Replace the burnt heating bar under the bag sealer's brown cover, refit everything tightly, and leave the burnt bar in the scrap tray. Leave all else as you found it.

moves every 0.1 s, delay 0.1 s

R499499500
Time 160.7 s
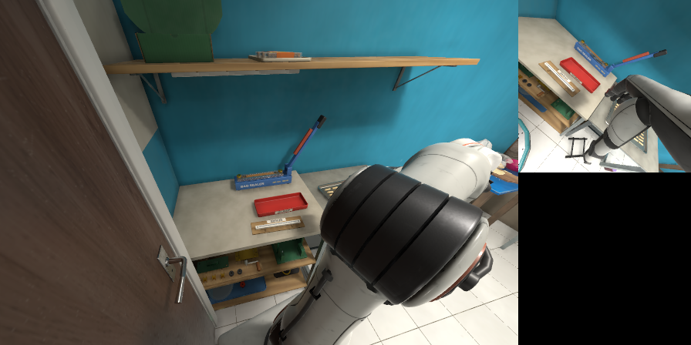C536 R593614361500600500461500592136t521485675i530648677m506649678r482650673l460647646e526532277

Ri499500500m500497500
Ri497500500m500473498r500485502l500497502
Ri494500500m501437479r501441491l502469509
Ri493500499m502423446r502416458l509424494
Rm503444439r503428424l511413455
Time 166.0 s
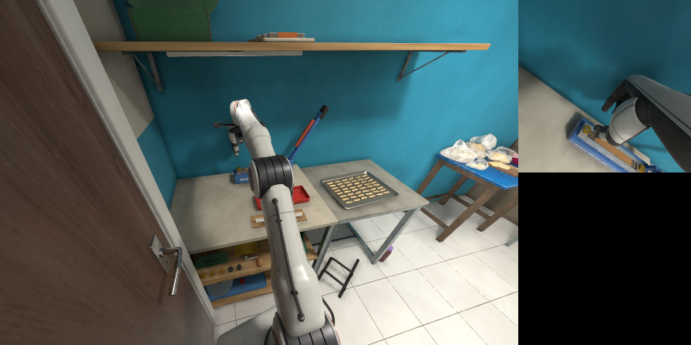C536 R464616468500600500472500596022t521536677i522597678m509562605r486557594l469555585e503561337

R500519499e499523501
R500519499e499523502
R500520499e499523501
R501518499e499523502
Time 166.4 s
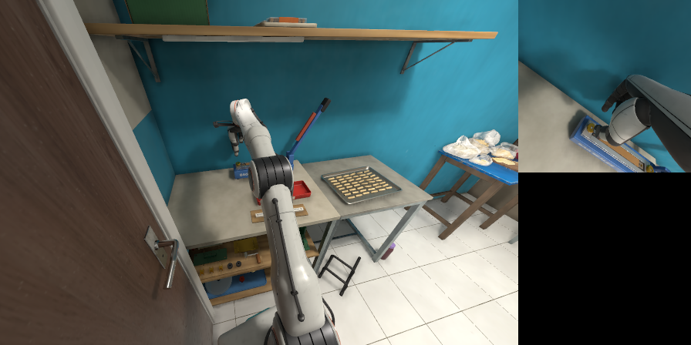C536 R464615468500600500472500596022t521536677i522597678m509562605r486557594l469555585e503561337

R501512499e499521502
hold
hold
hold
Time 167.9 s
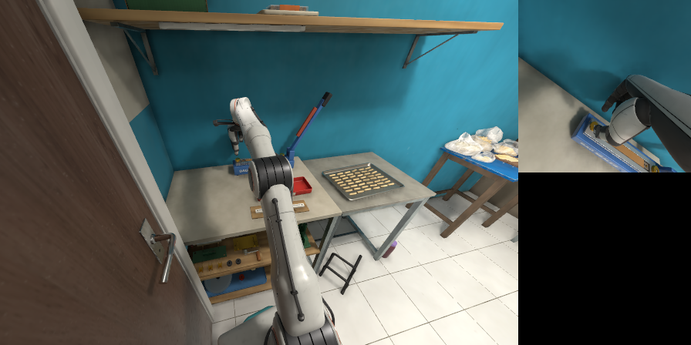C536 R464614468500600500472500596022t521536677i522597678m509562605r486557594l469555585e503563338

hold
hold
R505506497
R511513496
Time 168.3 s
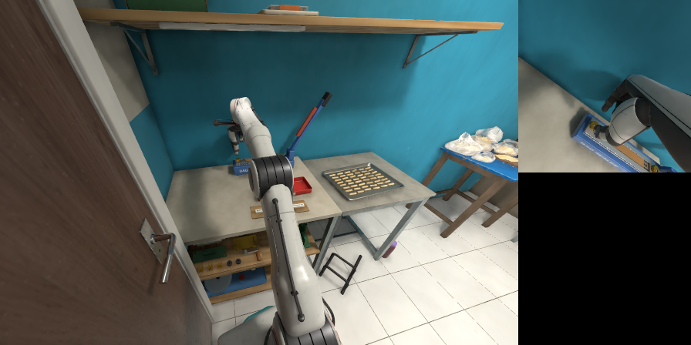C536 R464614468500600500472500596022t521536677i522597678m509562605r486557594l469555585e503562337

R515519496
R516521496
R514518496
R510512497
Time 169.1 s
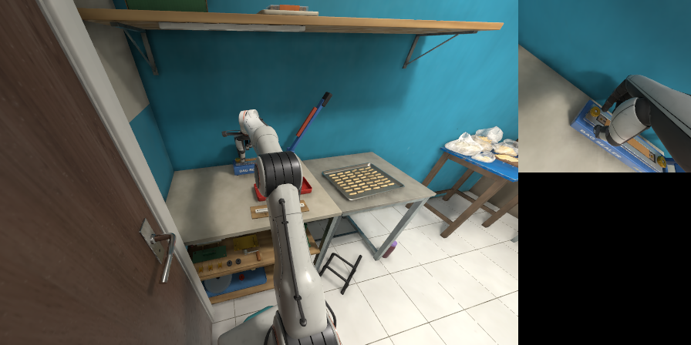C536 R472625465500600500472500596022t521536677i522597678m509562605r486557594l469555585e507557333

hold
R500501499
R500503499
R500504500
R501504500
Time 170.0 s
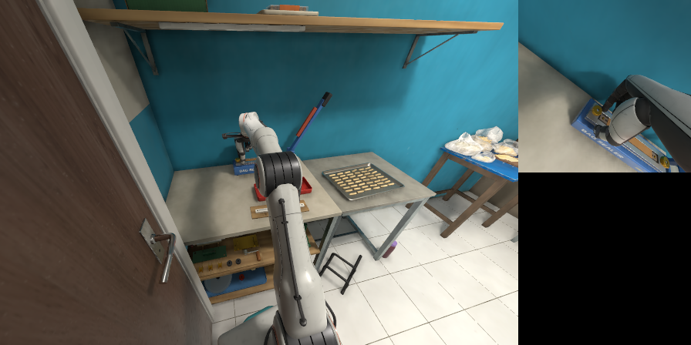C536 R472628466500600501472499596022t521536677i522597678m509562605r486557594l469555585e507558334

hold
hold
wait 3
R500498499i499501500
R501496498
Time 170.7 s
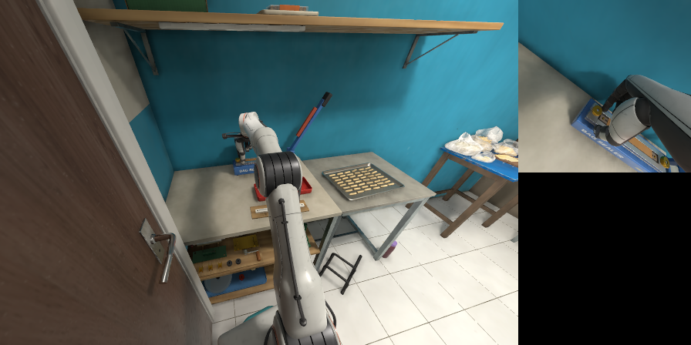C536 R472628466500600500472500596022t521536677i522597678m509562605r486557594l469555585e507558334

R501497495
R499498492499501500500
R483499490
R468498491i500499500
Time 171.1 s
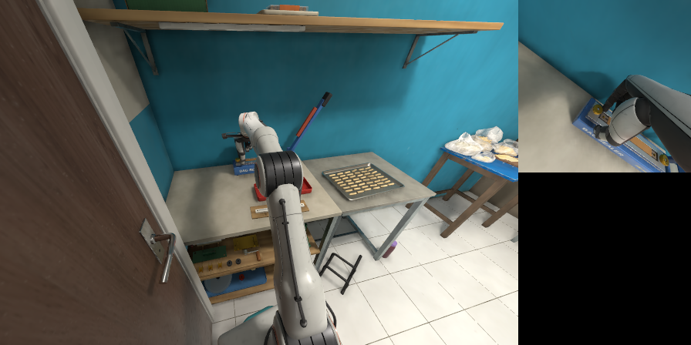C536 R472627464500600500472500596022t521536677i521598678m509562605r486557594l469555585e507556332

R468499504500499500500i501494499
R481500523i502491499
R500500530i500497500
R521500521
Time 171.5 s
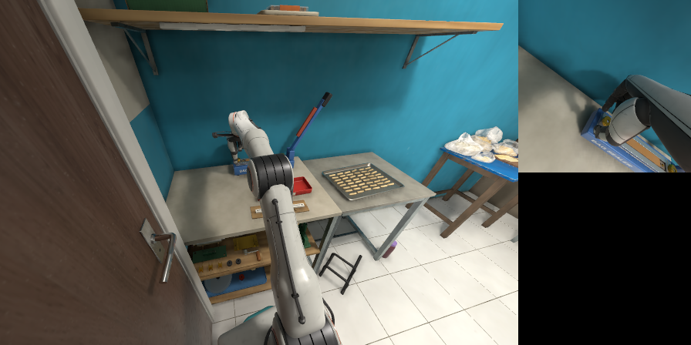C536 R462627466500600500472500596023t521536677i521598678m509561605r486557594l469555585e502563338

R532497506i499501500
R530498487t492505499
R517498472t493509499
R493498471t498503499
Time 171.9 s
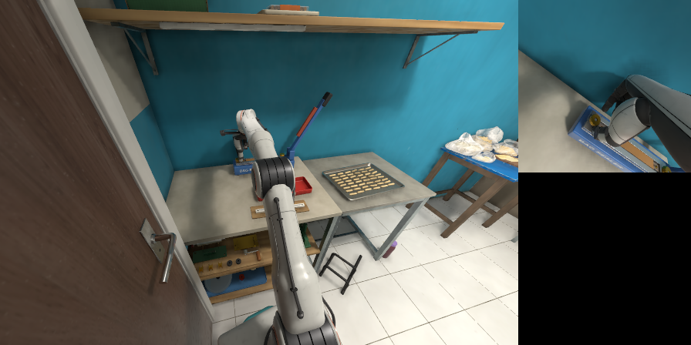C536 R471627470500600499472501596024t522534677i521598678m509562605r486557594l469555585e506563338

R473499481t501500500
R468500501i501496500
R478501520i502490499
R495500530i501496499
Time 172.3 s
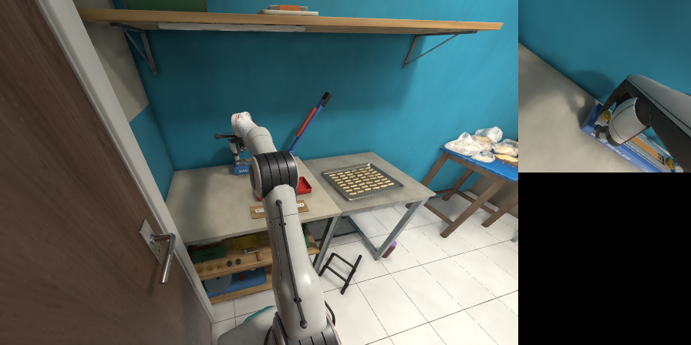C536 R465627462500600500472500596025t521536676i520603679m509562605r486557594l469555585e503558333

R517500523i500499500
R532498509
R530498490t493505499
R519498475t491509499
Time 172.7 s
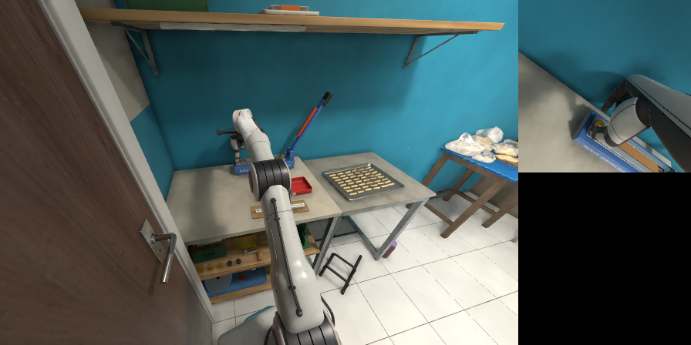C536 R465627472500600499472501596029t529529678i522597678m509562605r486557594l469555585e504567341

R494498472t498504499
R473499481t501501500
R468500501t501499500
R478500521t501499500
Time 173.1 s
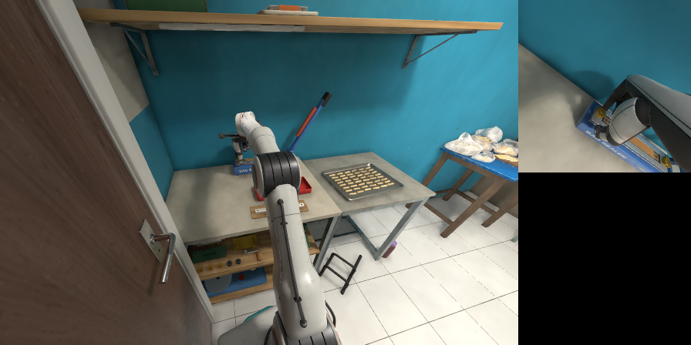C536 R466627463499600500472499596024t520537676i520602679m509562605r486557594l469555585e505557332

R504500527i500498499
R527500519
R533497499
R526498480t492506499
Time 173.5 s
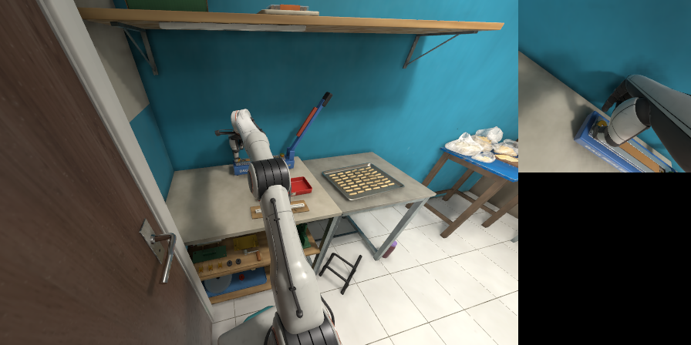C536 R466627471500600499472501596028t528530677i522597678m509562605r486557594l469555585e503567341

R501498472t497504499
R475499478t500501500
R469500497
R475501518
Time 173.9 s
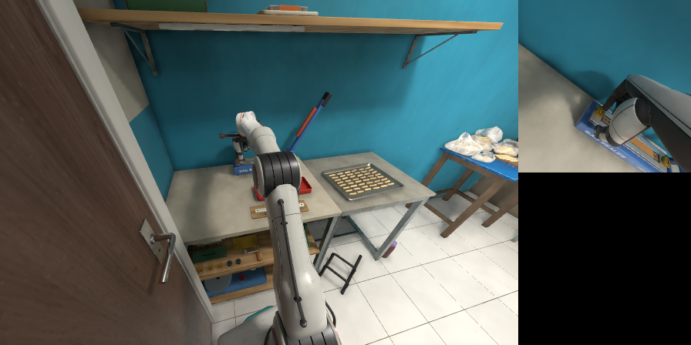C536 R469627464500600501472499596024t520536676i520601678m509562605r486557594l469555585e505556332

R499500527
R523501520
R533497503
R528498484t493505499
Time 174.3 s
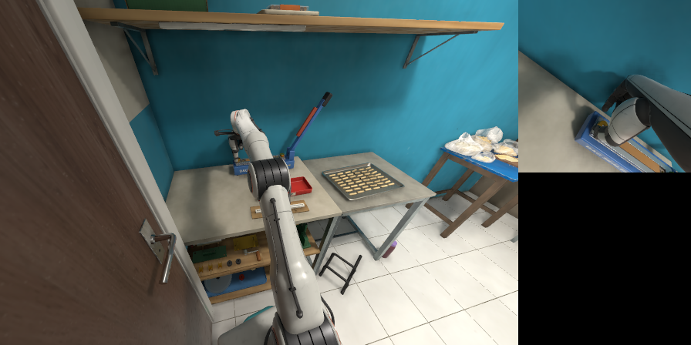C536 R465627471500600499472501596027t528531677i521598678m509561605r486557594l469555585e503567341

R506498473t496505499
R480499475t499501500
R469500492
R474500514t501500500
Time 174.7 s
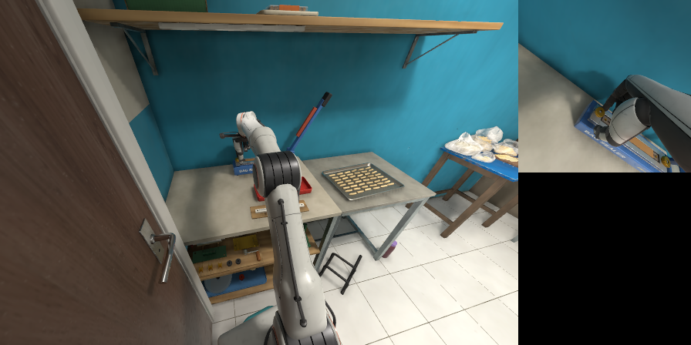C536 R468627464500600501472499596025t520536676i520603678m509562605r486557594l469555585e505556332

R493500527
R519500523i500499500
R532499508
R529498487t494505499
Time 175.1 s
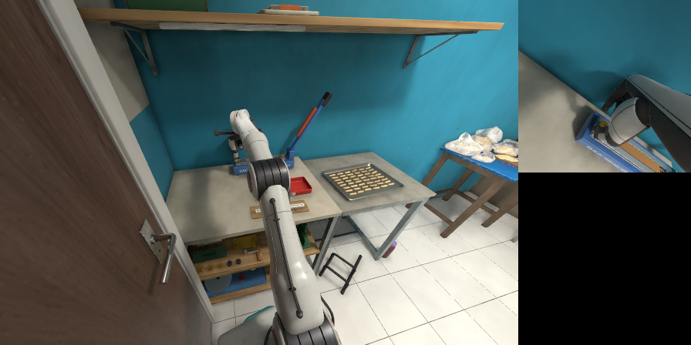C536 R464627471500600499472501596027t527531677i521598678m509561605r486557594l469555585e503567341

R512498473t495507499
R485498473t499502500
R469499488t500500501
R471500510t501499500
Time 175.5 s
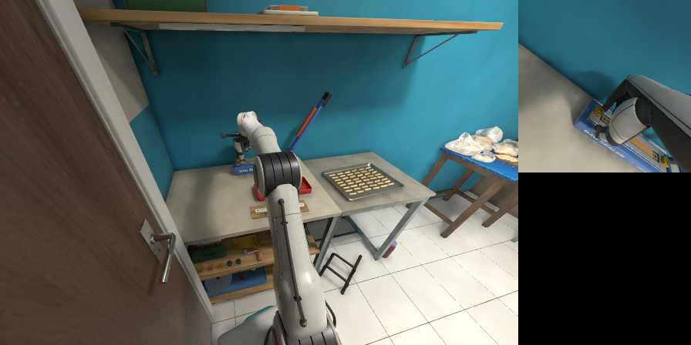C536 R469627464500600501472499596024t521537676i520602678m509562605r486557594l469555585e506557333

R488499526i501495500
R514500525i500499500
R531500512
R531498491t495503500
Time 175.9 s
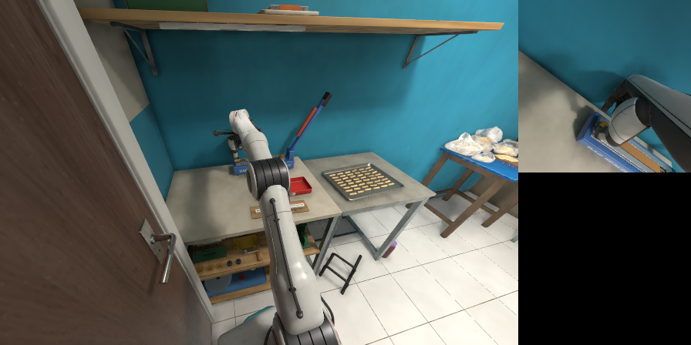C536 R462627470501600499472501596023t522535677i522597678m509562605r486557594l469555585e502567341

R518498475t493507499
R490497472t498503500
R471498483
R469500506t501500500
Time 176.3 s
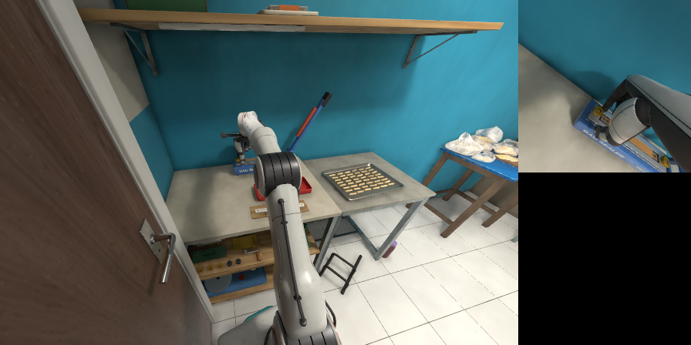C536 R470627464500600500472499596024t520536677i521600678m509562605r486557594l469555585e506557333

R483500524i501494499
R510501526i500498500
R530500515i500499500
R532497495
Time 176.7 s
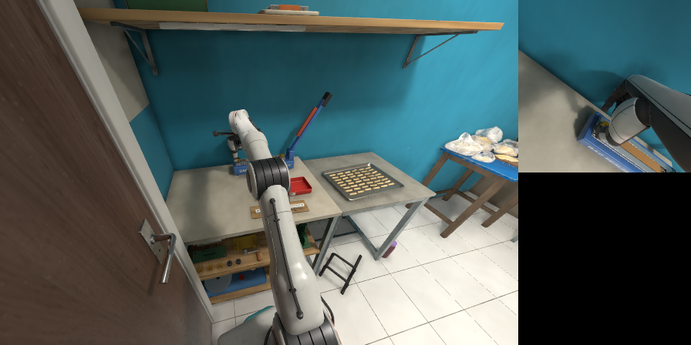C536 R463628470500600499472501596024t524534677i522597678m509562605r486557594l469555585e502566340

R522498477t493507499
R495498472
R473498481t500501500
R468500502
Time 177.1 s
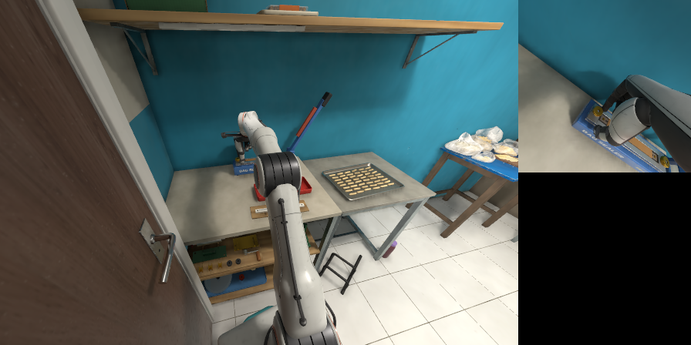C536 R470627465499600500472499596023t521536677i521599678m509562605r486557594l469555585e506557333

R479500522t501499500i501493499
R504501526i500498500
R527500518
R529497510t498501500
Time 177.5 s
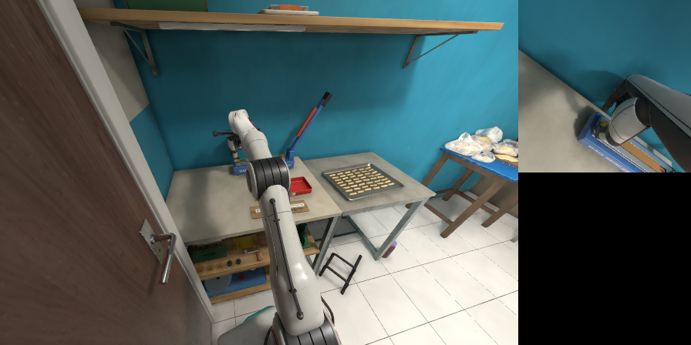C536 R463627470501600499472501596023t523535677i522597678m509562605r486557594l469555585e502566340

R517498506t492507499
Rt496508499
R500499499t498505499
R501499498t500504499
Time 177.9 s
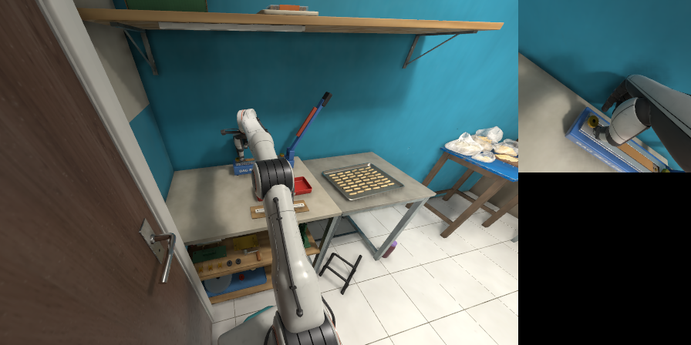C536 R470627473500600499472501596023t520535677i522597678m509562605r486557594l469555585e505567342

R504499488
R508498473
R497497470t502499501
R476498478t502497501
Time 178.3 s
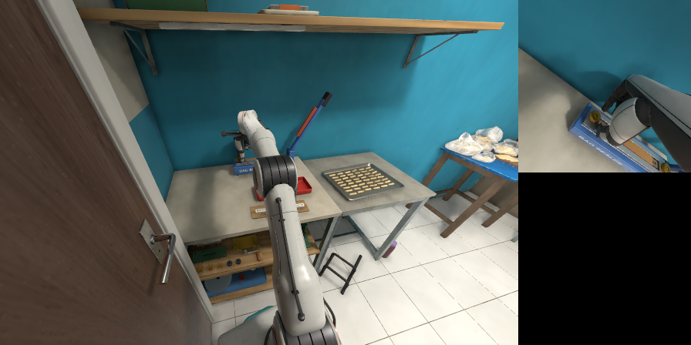C536 R471627467500600500472500596019t520539676i522597678m509562605r486557594l469555585e506560336

R468501498
R475501519i501493499
R499501528
R523501521i500499500
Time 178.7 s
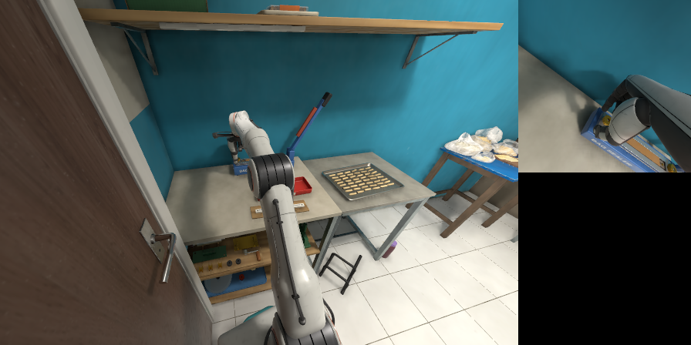C536 R462627467500600500472500596022t521536677i522598678m509562605r486557594l469555585e502562337

R533498503
R528498484t493505499
R506498473t496506499
R480499475t499501500
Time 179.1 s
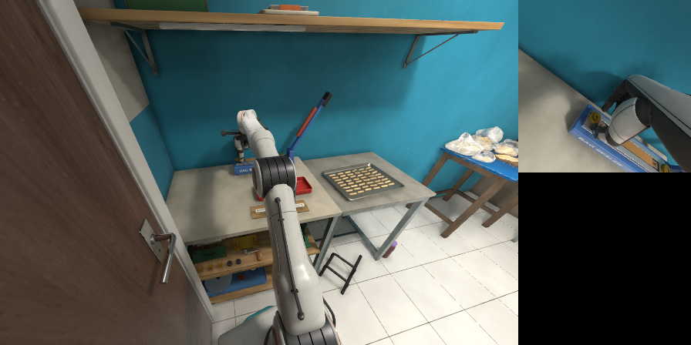C536 R471627469500600499472501596023t522535677i522597678m509562605r486557594l469555585e506561337

R469499492
R473500514t501499500i501494499
R493500527
R519501523
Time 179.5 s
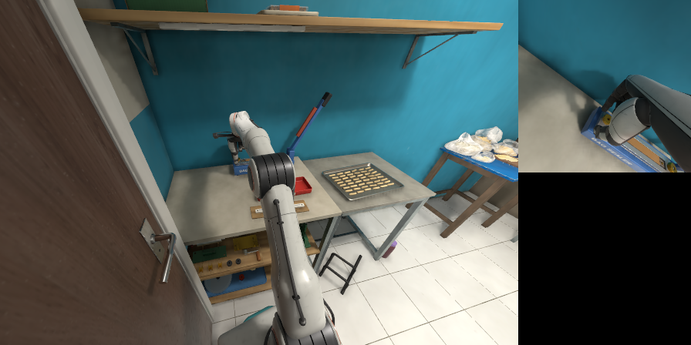C536 R463627464500600500472500596023t521536677i522598679m509562605r486557594l469555585e502561336

R532499508
R530498487t494505499i499500500
R512498473t495507499
R485498474t499502500
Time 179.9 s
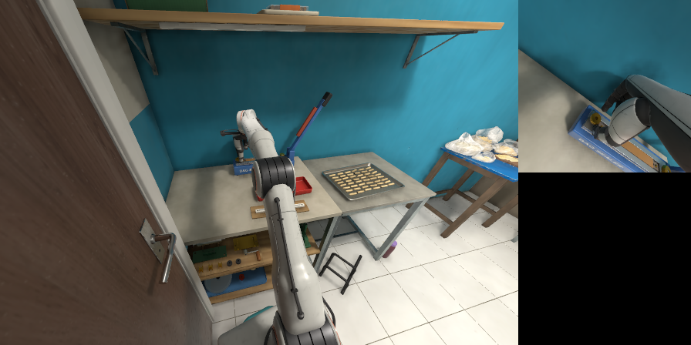C536 R470627471500600499472501596025t523533677i522597678m509562605r486557594l469555585e506562338

R469499488
R471500510t501499500
R487500526i501495499
R514500525
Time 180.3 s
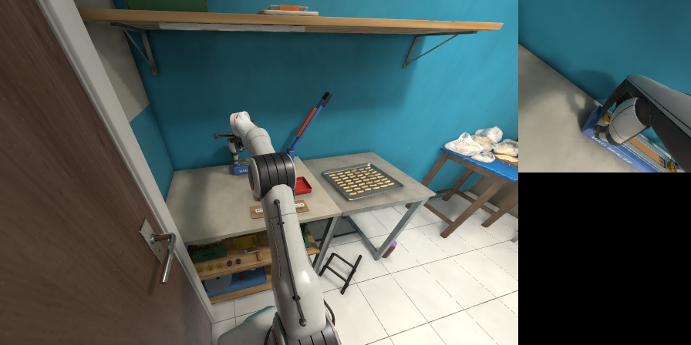C536 R462627465500600500472500596023t521536677i521598678m509561605r486557594l469555585e503560335

R532499511i500499500
R531497491
R517498475t494507499
R490498473t498503500
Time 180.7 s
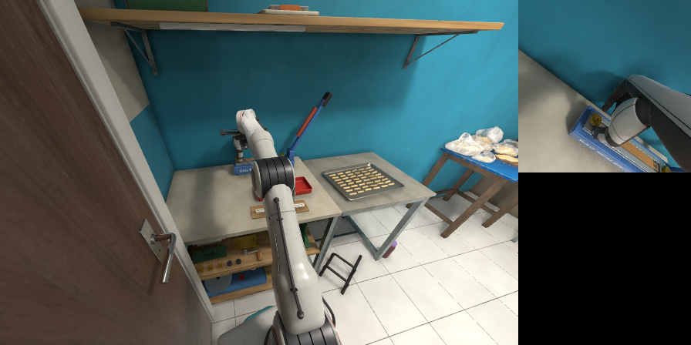C536 R470627470500600499472501596024t522534677i521598678m509561605r486557594l469555585e506563338

R471499485t500501500
R469501506
R483500524i501494499
R510500526i500498499
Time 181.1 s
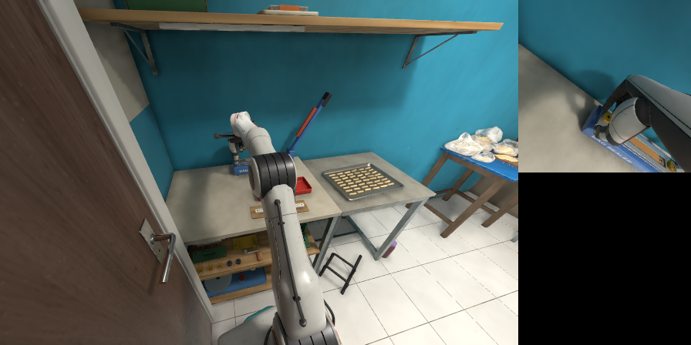C536 R462627465500600500472500596022t521536677i521598679m509562605r486557594l469555585e503559334

R530500515i500499500
R532497495
R521498477t493507499
R495498472
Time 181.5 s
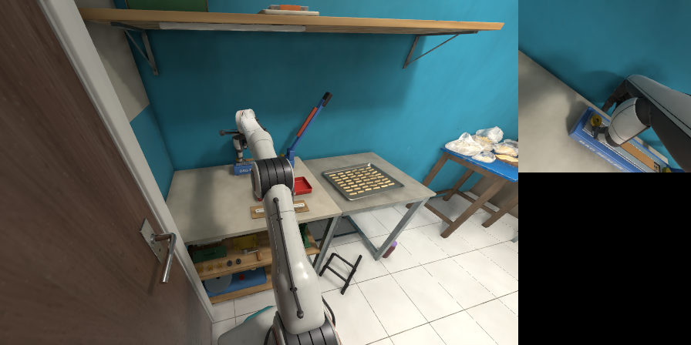C536 R469627471501600499472501596027t524531677i522597678m509562605r486557594l469555585e505564339

R473499480t500501500
R469501502t501500500i500498499
R480501522i501494499
R505500527
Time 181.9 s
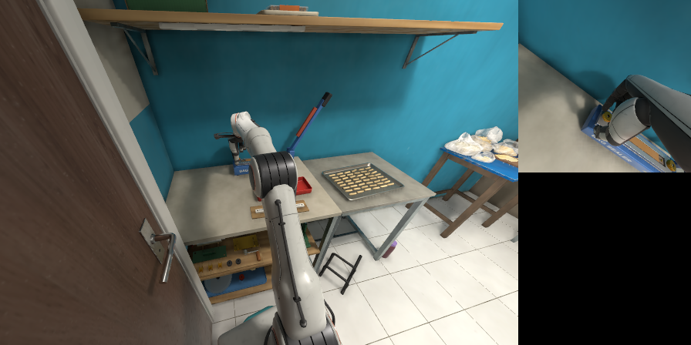C536 R463627464500600500472500596023t521536677i521598678m509562605r486557594l469555585e503558334

R527500519
R532497499
R524498479t495508499i499500500
R500498471
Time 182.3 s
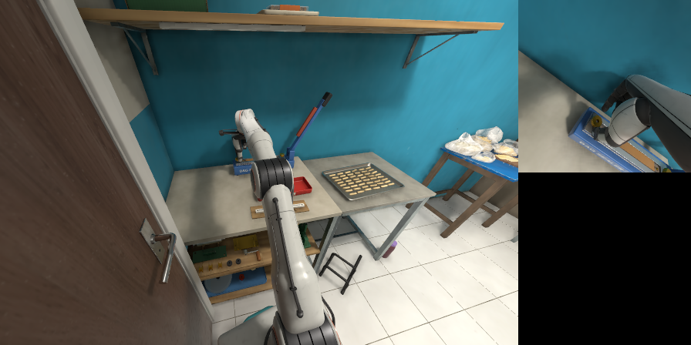C536 R470627471500600499472501596025t522533677i522597678m509562605r486557594l469555585e505565340

R476498478t500501500
R469500498
R478501519i501494499
R499500527
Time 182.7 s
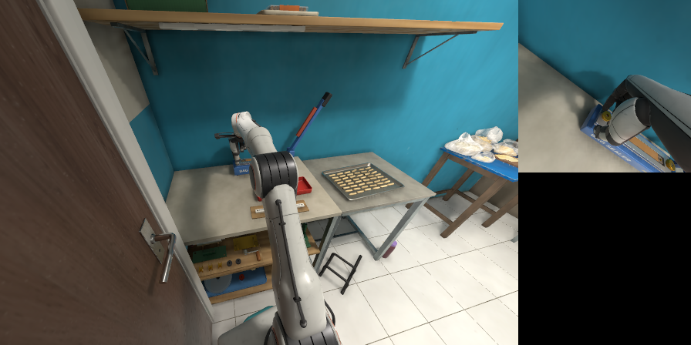C536 R463627464500600500472500596023t521536677i521599678m509562605r486557594l469555585e504558333

R523500520
R527498506
R511498490t495506499
R493499483t498506499
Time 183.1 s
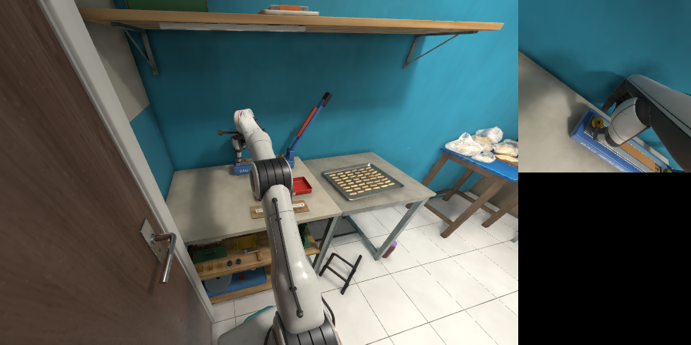C536 R467627472501600499472501596029t524529678i522598678m509561605r486557594l469555585e505566341

Rt500502499
R500499497t500500499
Rt501499500
hold
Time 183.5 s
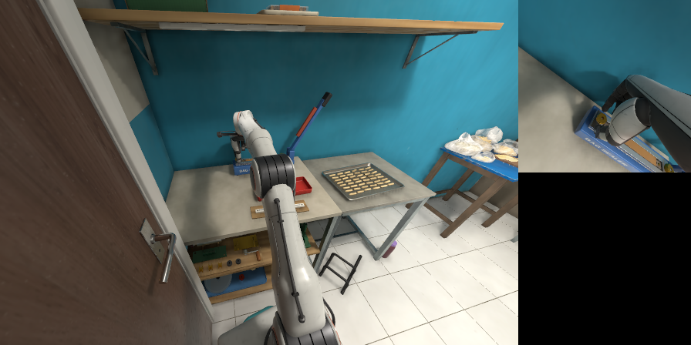C536 R466627467500600500472500596021t521537676i522598678m509561605r486557594l469555585e504561336

Rt501503501i500495500
Rt500504500
Rt500505500i500495500
Rt500505500i500495500
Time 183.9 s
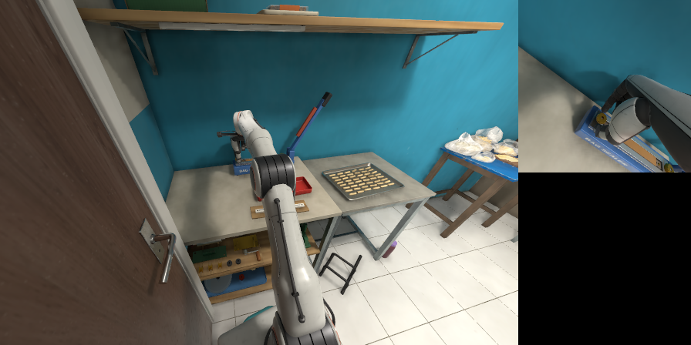C536 R466627467500600500472500596018t522539677i522594678m509561605r486557594l469555585e504561336

Ri500495500
Rt500504500i500495500
Rt499504500i500494500
Rt499501500i500494500
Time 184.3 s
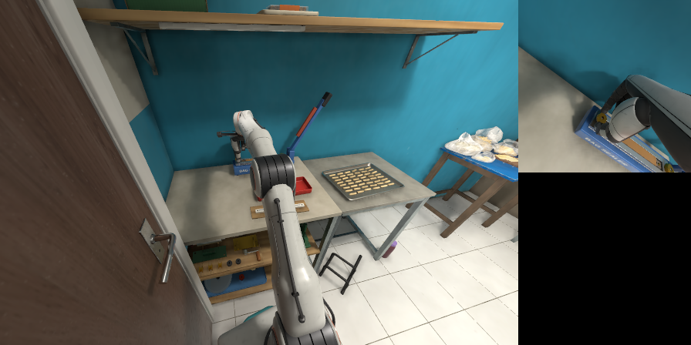C536 R466627467500600500472500596011t522543677i522589678m509562605r486557594l469555585e504561336

Rt500504499i500495499l501500499
Rt501513496i502488496m500500496r500500496l501501497
Rt502522493i503481492l501501496
Rt503523493i504479492m500500495r500500496l501501496
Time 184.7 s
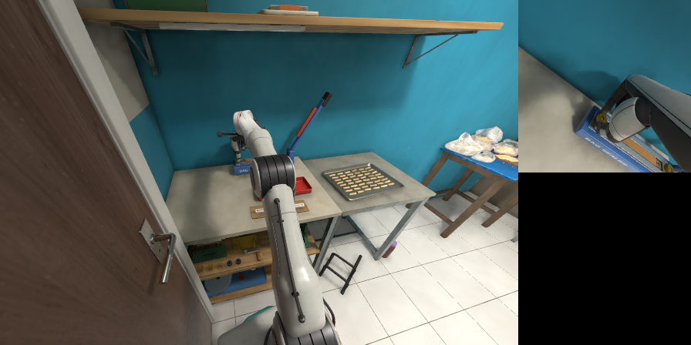C536 R466627467500600500472500596009t521544677i522586679m509562605r486557593l470555584e504561336

Rt502523493i504478492m500500495r500500496l501501496
Rr500500496
Rm500500496r500501496l500501497
Rm500500496r500501496l500501497
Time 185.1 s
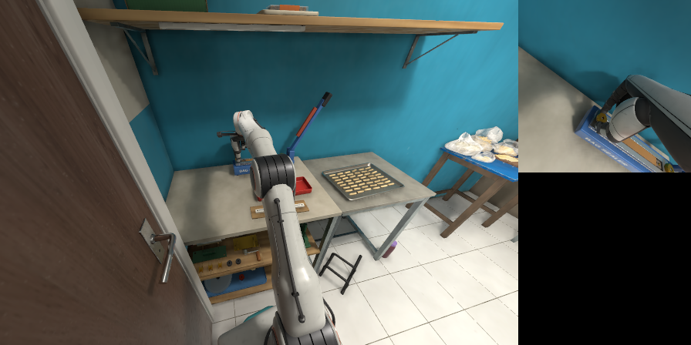C536 R466627467500600500472500596008t521545676i523586678m509562598r486557587l470557578e504561336

hold
R500498499t503523493m500500496r499501496l500501497
R500496499m500500496r499501496l500501497
R500494499
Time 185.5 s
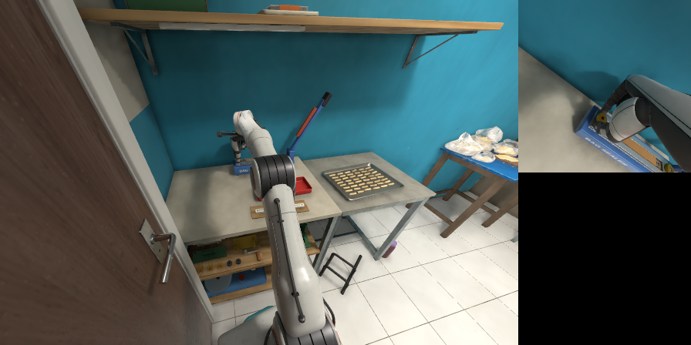C536 R466627467500600500472500596008t521545676i523586678m509562593r486558582l469558575e504561336

R500494499m500501497r500502498l500501498
R501495499
R501495499
R500494499
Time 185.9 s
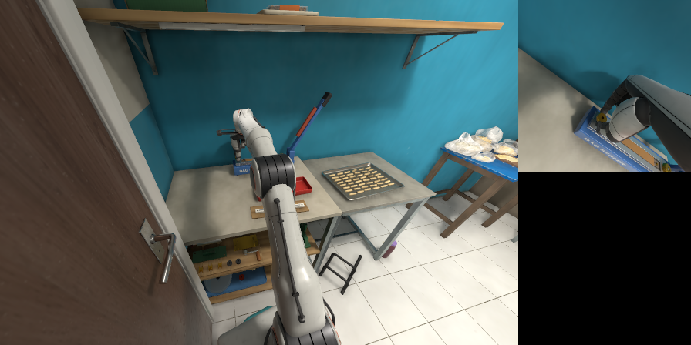C536 R467625467500600500472500596008t522545676i523586678m509563590r486560580l469560572e504561336

R500493499
hold
hold
hold
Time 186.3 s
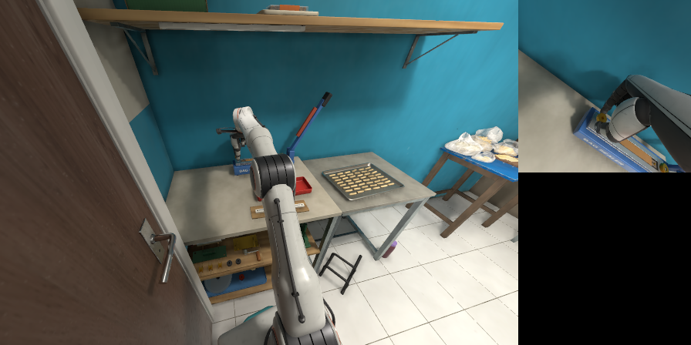C536 R466623467500600500472500596008t522545676i523586678m509563590r486560580l469560572e504561336

R499493495
R496489489
R492495478
R488508467
R485514460
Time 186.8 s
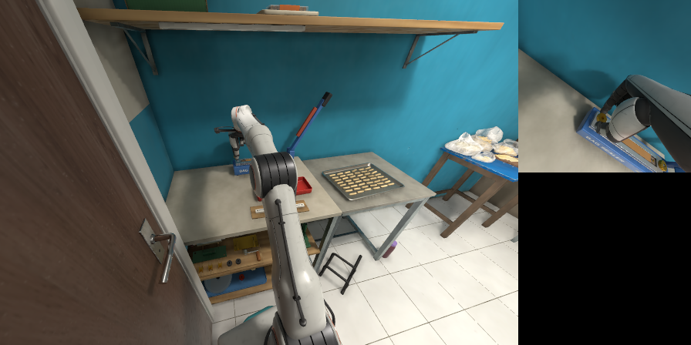C536 R464621463500600500472500596008t522545676i523586678m509563590r486560580l469560572e504556332

R484514457
R484515456
R484516456
R484515456
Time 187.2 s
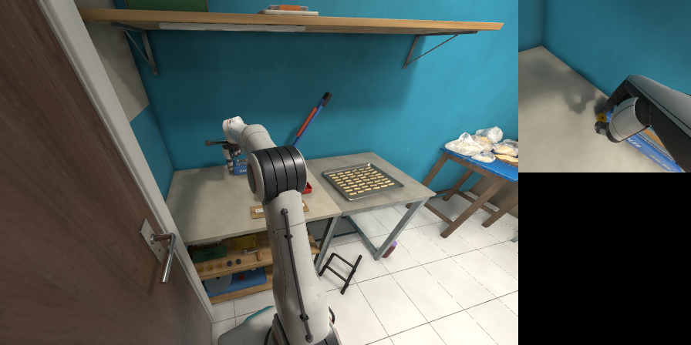C536 R457628444500600501472499596008t522545676i523586678m509563590r486560580l469560572e504545317

R483516455
R484518457
R486521461
R491523474
